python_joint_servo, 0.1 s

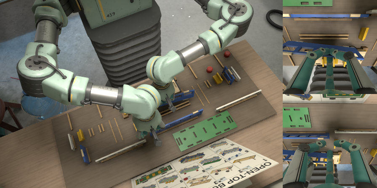R joints 104 18 -113 85 -101 87 -23, 546 -81 150, 0 0 -100, -50 -86 0, 26, tips 0 -21 146, 18 11 146, -18 11 147. L joints 91 16 -98 103 -122 99 -4, 451 17 112, 0 0 -100, 50 -87 0, 2, tips 0 7 146, 6 -3 146, -11 -7 147. Torso joints 426. Base. Camera 781 -131 914, -44 9 -89, 38 92 -9
right.servo_j([1.809, 0.315, -1.973, 1.490, -1.757, 1.511, -0.395])
right.gripper.move(0.026)
right.move_thumb(0.000, -0.021, 0.146)
right.move_index(0.018, 0.011, 0.146)
right.move_middle(-0.018, 0.011, 0.147)
left.servo_j([1.581, 0.282, -1.714, 1.795, -2.125, 1.720, -0.062])
left.gripper.move(0.002)
left.move_thumb(0.000, 0.007, 0.146)
left.move_index(0.006, -0.003, 0.146)
left.move_middle(-0.011, -0.007, 0.147)
torso.move(0.426)
base.move(0.000, 0.000, 0.000)

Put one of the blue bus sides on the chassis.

right.servo_j([1.809, 0.316, -1.973, 1.491, -1.757, 1.511, -0.394])
right.move_index(0.019, 0.011, 0.146)
right.move_middle(-0.018, 0.011, 0.146)
left.servo_j([1.657, 0.274, -1.657, 1.850, -2.058, 1.791, -0.018])
left.gripper.move(0.000)
left.move_thumb(0.000, -0.005, 0.140)
left.move_index(-0.009, 0.006, 0.135)
left.move_middle(0.007, 0.004, 0.135)
